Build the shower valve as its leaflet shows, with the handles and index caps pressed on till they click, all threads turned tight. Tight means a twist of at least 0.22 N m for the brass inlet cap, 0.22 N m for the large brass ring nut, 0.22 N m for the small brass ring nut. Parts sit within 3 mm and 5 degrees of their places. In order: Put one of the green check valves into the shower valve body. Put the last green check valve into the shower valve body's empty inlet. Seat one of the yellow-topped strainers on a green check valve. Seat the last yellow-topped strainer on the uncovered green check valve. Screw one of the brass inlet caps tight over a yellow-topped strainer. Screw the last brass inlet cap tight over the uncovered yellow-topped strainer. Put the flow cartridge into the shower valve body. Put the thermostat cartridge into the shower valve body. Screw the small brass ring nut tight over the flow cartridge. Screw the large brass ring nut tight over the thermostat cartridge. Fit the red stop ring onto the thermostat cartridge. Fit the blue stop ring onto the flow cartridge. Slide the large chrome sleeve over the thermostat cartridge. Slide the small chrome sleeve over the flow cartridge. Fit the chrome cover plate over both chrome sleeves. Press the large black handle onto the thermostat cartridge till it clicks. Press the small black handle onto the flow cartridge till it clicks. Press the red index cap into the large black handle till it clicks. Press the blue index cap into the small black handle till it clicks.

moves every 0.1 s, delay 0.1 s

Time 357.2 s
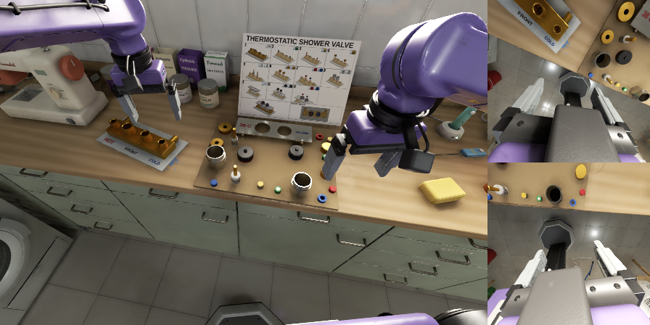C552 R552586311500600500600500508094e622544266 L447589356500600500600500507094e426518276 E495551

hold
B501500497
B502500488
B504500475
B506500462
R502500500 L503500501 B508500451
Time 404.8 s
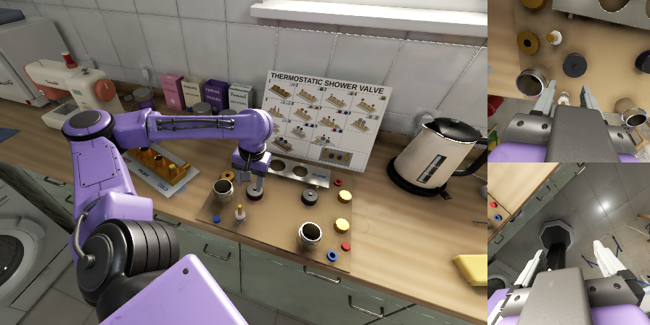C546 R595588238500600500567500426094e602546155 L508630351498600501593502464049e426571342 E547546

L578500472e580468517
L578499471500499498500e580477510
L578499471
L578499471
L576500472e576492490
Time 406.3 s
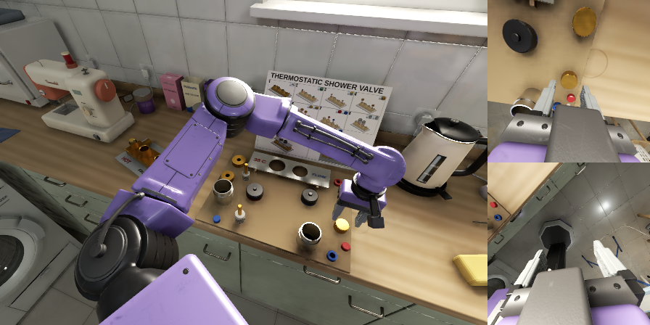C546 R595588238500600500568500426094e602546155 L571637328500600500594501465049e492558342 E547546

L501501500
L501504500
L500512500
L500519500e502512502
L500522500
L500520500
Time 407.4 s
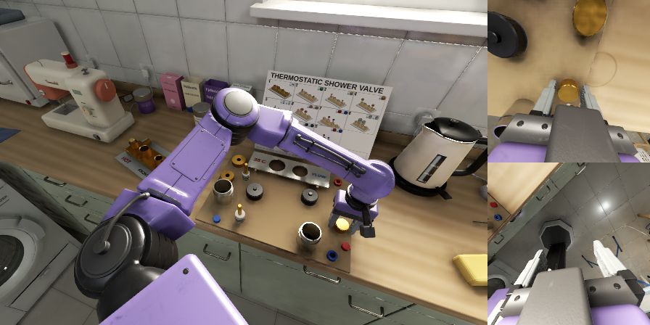C546 R595588238500600500567500426094e602546155 L571648328500600500594500465049e494563343 E547546

hold
hold
L500499500500500500477
hold
hold
hold
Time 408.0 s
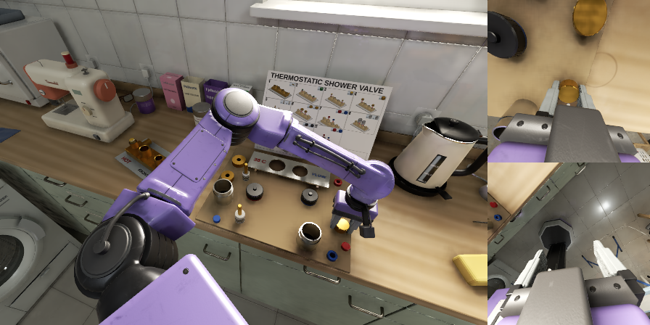C546 R595588238500600500568500426094e602546155 L571648328500600500594500465037e494563343 E547546

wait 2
L500490500
L499478500499499500500
L495461502500498500500e487482502
L487450504500495500500e479476503
L473452510500490500500e466474506
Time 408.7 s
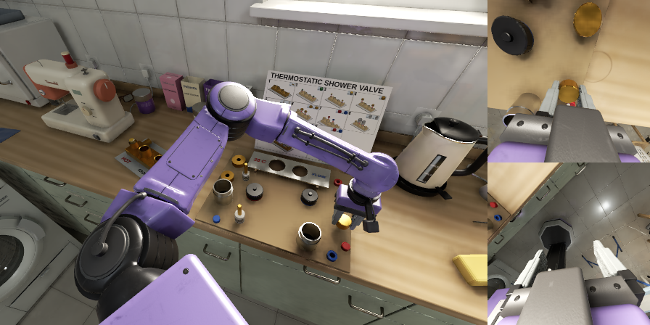C546 R595588238500600500567500426094e602546155 L570640328500600500594500466037e493560343 E547546

L459463515500485500500e455478509
L443480521499479501500e442485511
L432491525499475501500e432493511
L425498528499472501500e424500508
L422499528500471501500e420508504
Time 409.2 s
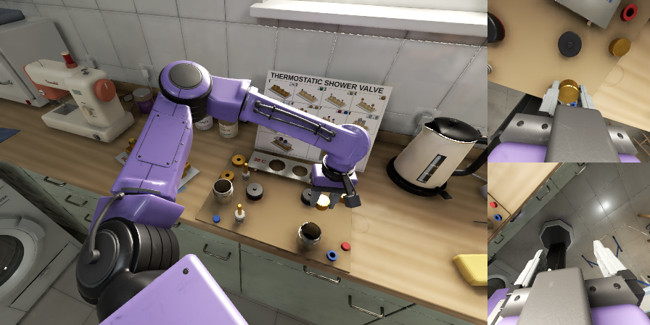C546 R595588238500600500568501426094e602546155 L550628336501600500600499492037e473552347 E547546

L421500529500471501500
L421500529500471501500
L421500529500471501500
L422501529500471501500
L423501528499471501500
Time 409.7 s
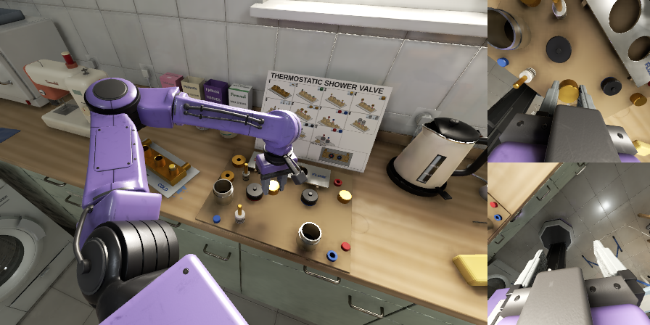C546 R595588238500600500568501426094e602546155 L518628349501600500594499533037e438559346 E547546

L423501528499471502500
L423501529499471502500e448573458
L423502530500471502500e460565455
L421502531500470502500e467547454
L421501532500470502500e471526457
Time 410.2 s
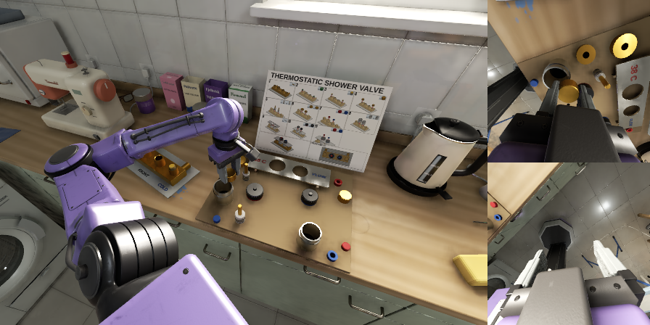C546 R595588238500600500568501426094e602546155 L486628361502600499573499568037e411587330 E547546

L421501532500470502500e473506461
L421501532500470502500e476496466
L421500533500471502500e480493471
L422499533500471502500
L422499534500471501500
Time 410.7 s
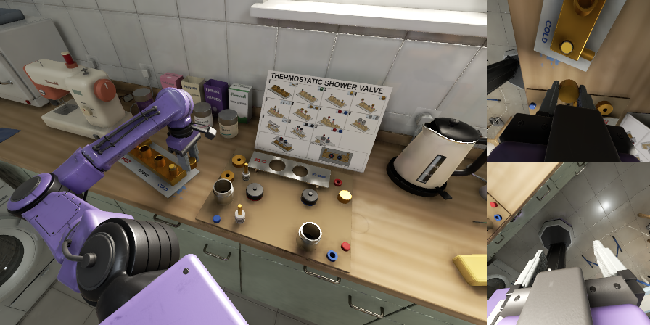C546 R595588238500600500568500426094e602546155 L454629375501600499538500592037e400593314 E547546

L422500535501470501500
L423500535501470501500e498500496
L423500536501470501500e502499505
L424500538500471501500e506497513
L426500539500471501500e509492520
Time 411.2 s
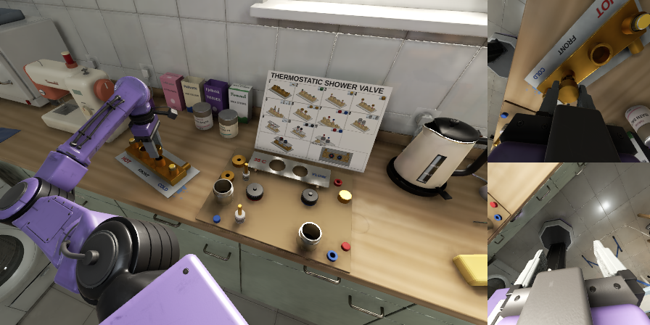C546 R595588238500600500568500426094e602546155 L422628389501600500497500600037e398592311 E547546

L430500541500472501500e514488528
L437500541501473502500e518484534
L452501539501478502500
L468502534501483502500
L483505524501489502500
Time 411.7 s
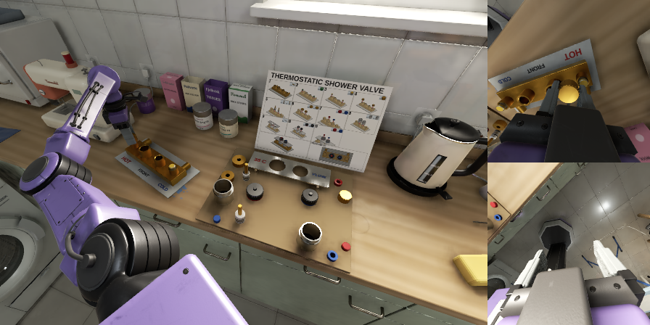C546 R595588238500600500568500426094e602546155 L397629406501600499460502592037e405587323 E547546

L492508514
L496507506501497501500
hold
hold
hold
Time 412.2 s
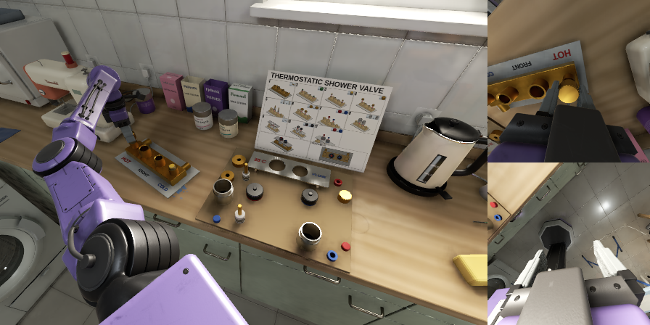C546 R595588238500600500568500426094e602546155 L394632411500600500453501588037e409583329 E547546

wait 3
L501501500
L501503500
L501508500
L501511500
L500512500
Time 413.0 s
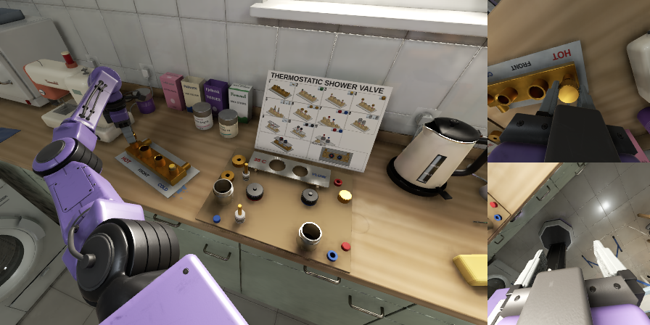C546 R595588238500600500568500426094e602546155 L394633411500600499453501588037e409583329 E547546

L500510500
L500506500501500500500
hold
hold
hold
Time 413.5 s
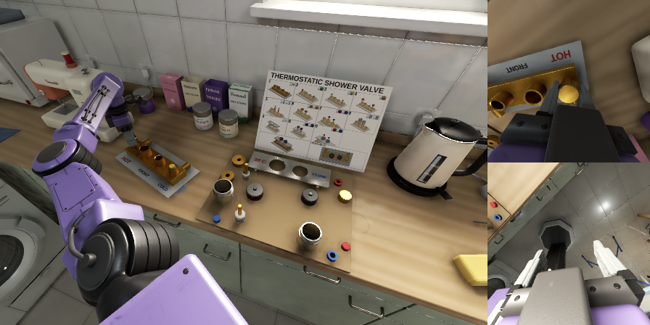C546 R595588238500600500568500426094e602546155 L394637411500600500453500588037e409583329 E547546

L500500500500525500500
L500500500500550500500
L500500500500569500500
L500500499500575500500
L500500499500576500500
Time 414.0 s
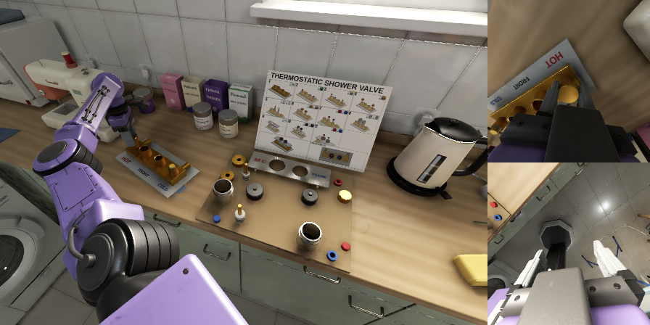C546 R595588238500600500568500426094e602546155 L394637411500600500495500600037e409583329 E547546

L500500499500577500500
L500500499500576500500e501507501
L500500499500577500500
L500500499500577500500
L500500499500577500500
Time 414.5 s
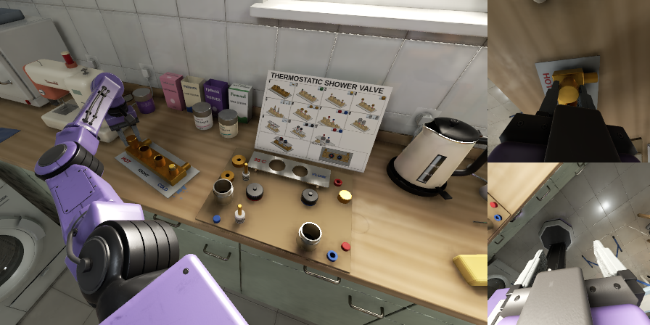C546 R595588238500600500567500426094e602546155 L394637411500600500587500549037e409585329 E547546

L500500499500576500500
L500500499500576500500
L500500499500577500500
L500500499499577500500
L500500499499577500500e503505502
